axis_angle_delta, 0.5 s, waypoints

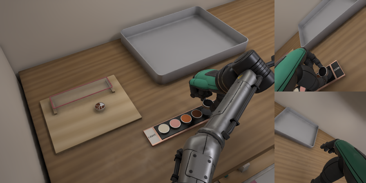R 464 44 1121, 0 0 -100, 100 0 0, 96, tips 15 -12 123, 21 106 124, 4 106 125, -13 107 122, -28 104 102. L 485 266 844, 0 1 -100, -99 -17 0, 13, tips 16 -28 124, 15 -66 125, 7 -45 63, -10 -43 56, -22 -42 51. Base. Camera 96 556 1360, 68 -17 -71, -29 -96 -4

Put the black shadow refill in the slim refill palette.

right position: 0.0 0.0 0.0
left position: -0.2 0.0 -1.7; gripper: 0.0; thumb: 0.1 -1.2 -0.3; index: 0.2 1.2 -0.3; middle: 0.0 0.0 0.0; ring: 0.0 0.0 0.0; little: 0.0 0.0 0.0
